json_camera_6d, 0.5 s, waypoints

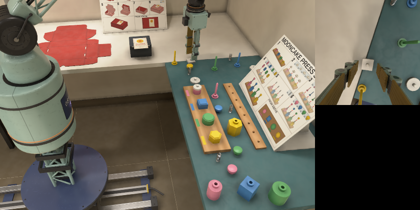R 185 -283 1457, 1 74 67, 30 64 -71, 59. Base. Camera 1627, 0 -74 -67
{"arm": {"position": [0.185, -0.283, 1.457], "rotation": [0.953, -0.208, 0.220, 0.302, 0.639, -0.707], "gripper": 0.059}, "base": [0.000, 0.000, 0.000]}

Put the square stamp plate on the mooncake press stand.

{"arm": {"position": [0.185, -0.261, 1.477], "rotation": [0.953, -0.208, 0.220, 0.302, 0.640, -0.707], "gripper": 0.059}, "base": [0.000, 0.000, 0.000]}
